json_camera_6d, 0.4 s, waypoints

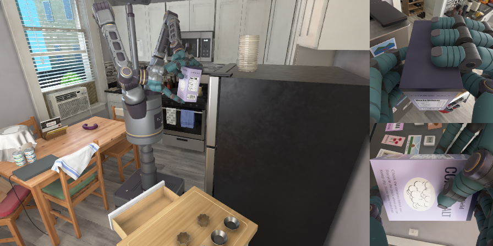R 0 -253 1208, 93 2 38, 15 -93 -33, 202, tips 0 -122 230, 37 109 235, 0 109 235, -37 109 235. L 25 -286 1217, 24 76 -61, -93 -1 -38, 73, tips 0 52 232, 37 -50 235, 0 -50 235, -37 -50 235. Camera 1769, -1 -92 -39
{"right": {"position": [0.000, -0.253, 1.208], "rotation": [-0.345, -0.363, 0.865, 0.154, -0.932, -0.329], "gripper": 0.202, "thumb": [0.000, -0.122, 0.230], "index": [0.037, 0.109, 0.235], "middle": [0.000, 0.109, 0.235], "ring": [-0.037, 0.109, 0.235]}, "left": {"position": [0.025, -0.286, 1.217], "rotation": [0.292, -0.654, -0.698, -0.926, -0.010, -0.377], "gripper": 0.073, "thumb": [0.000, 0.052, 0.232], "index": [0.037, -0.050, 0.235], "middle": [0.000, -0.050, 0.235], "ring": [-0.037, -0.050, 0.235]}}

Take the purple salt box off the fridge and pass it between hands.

{"right": {"position": [0.000, -0.256, 1.207], "rotation": [-0.348, -0.366, 0.863, 0.159, -0.930, -0.331], "gripper": 0.188, "thumb": [0.000, -0.099, 0.238], "index": [0.037, 0.101, 0.237], "middle": [0.000, 0.101, 0.237], "ring": [-0.037, 0.101, 0.237]}, "left": {"position": [0.022, -0.289, 1.223], "rotation": [0.293, -0.653, -0.699, -0.926, -0.011, -0.377], "gripper": 0.097, "thumb": [0.000, 0.065, 0.232], "index": [0.037, -0.064, 0.235], "middle": [0.000, -0.063, 0.235], "ring": [-0.037, -0.063, 0.235]}}
